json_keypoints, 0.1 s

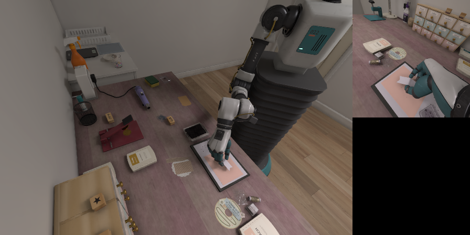R 543 -235 52, 15 37 -92, 92 -39 0, 12, tips 15 27 124, 15 65 126, 6 43 73, -10 40 64, -21 39 58. Camera 930 -350 635, -68 -18 -71, -31 95 5
{"arm": {"points": [524.2, -279.8, 161.8, 528.0, -229.2, 51.9, 557.4, -241.7, 51.8], "thumb": [14.9, 27.3, 124.4], "index": [15.0, 65.4, 125.7], "middle": [6.3, 43.1, 72.5], "ring": [-9.7, 39.9, 64.4], "little": [-20.9, 38.9, 58.3]}}

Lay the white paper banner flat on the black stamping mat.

{"arm": {"points": [524.8, -275.6, 149.7, 530.4, -225.6, 39.9, 556.4, -236.6, 39.8], "thumb": [15.1, 29.3, 124.4], "index": [15.3, 63.7, 125.3], "middle": [6.1, 43.1, 73.2], "ring": [-9.7, 40.0, 64.3], "little": [-21.5, 38.9, 58.9]}}
